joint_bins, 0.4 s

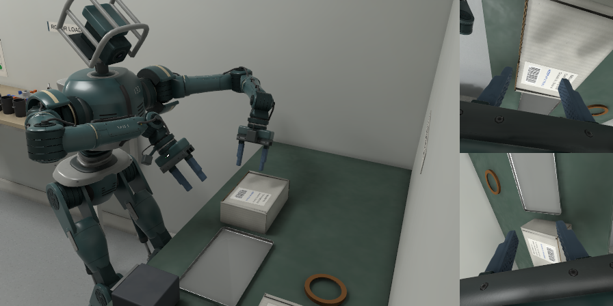R joints 103 30 -99 122 55 -74 -5, 477 -32 975, 67 18 -72, -70 -19 -69, 56. L joints 97 55 -93 98 106 -74 -33, 497 208 947, 10 -36 -93, 96 27 0, 68. Torso joints 327. Base. Camera 1232 -808 1592, -57 70 -44, 77 64 3

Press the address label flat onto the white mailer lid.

138 134 138 108 168 129 93 161 141 173 142 151 142 98 114 162 128 128 128 128
